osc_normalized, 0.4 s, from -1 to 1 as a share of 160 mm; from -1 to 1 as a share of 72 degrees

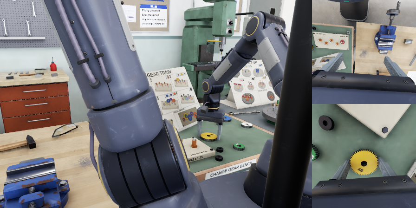R 537 -317 14, 0 0 -100, 79 62 0, 74. L 402 193 418, 0 0 -100, 0 100 0, 110. Base. Camera -228 328 449, 86 -43 -29, -45 -90 1

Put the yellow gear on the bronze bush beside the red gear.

[-0.012, 0.060, 0.321, -0.002, -0.001, -0.019, -0.17, 0.003, -0.001, -0.001, 0.000, 0.000, 0.000, -1.00, 0.000, 0.000, 0.000]
